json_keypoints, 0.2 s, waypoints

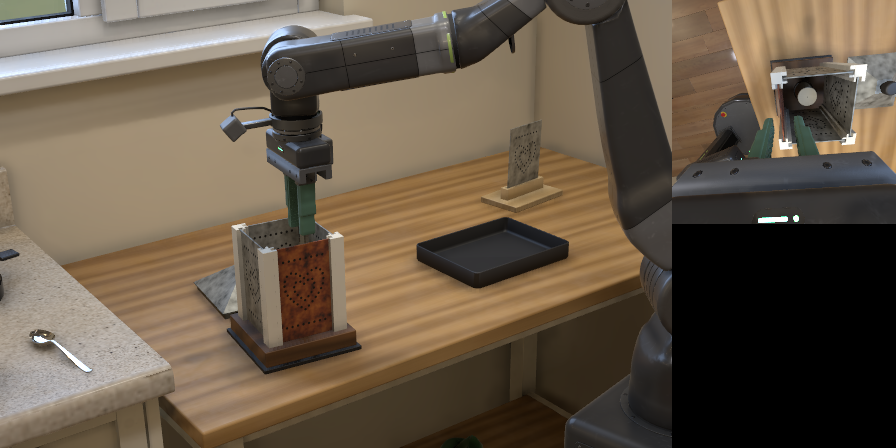R 487 292 1022, 0 0 -100, 94 -34 0, 26. Base. Camera -496 1209 1533, 66 -66 -36, -72 -70 -4
{"arm": {"points": [486.2, 292.4, 1141.7, 465.1, 299.8, 1021.6, 508.0, 284.1, 1021.7]}, "base": [0.0, 0.0, 0.000]}

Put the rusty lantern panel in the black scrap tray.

{"arm": {"points": [482.5, 294.0, 1137.6, 460.9, 301.8, 1017.6, 503.9, 286.2, 1017.6]}, "base": [0.1, -0.2, 0.000]}
